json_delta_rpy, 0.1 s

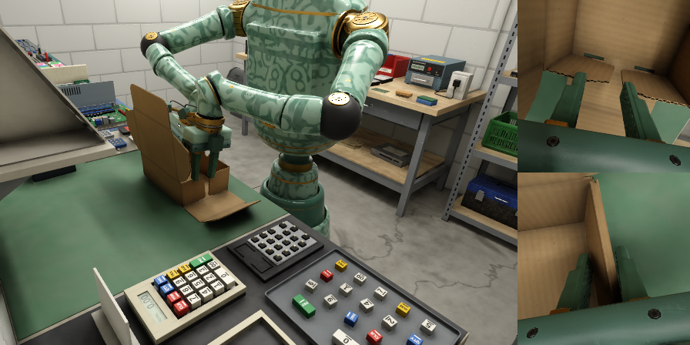R 465 -109 37, 60 -17 -78, 1 -98 21, 26. L 465 104 76, 14 -2 -99, -99 0 -14, 37. Base. Camera 889 765 504, -60 -65 -47, -75 66 5

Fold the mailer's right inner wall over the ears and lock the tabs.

{"right": {"position": {"x": 0.0, "y": -1.5, "z": -2.5}, "rotation": {"roll": -0.3, "pitch": -0.1, "yaw": -0.3}}, "left": {"position": {"x": -0.5, "y": 0.1, "z": -2.0}, "rotation": {"roll": 0.1, "pitch": 0.2, "yaw": 0.0}}}
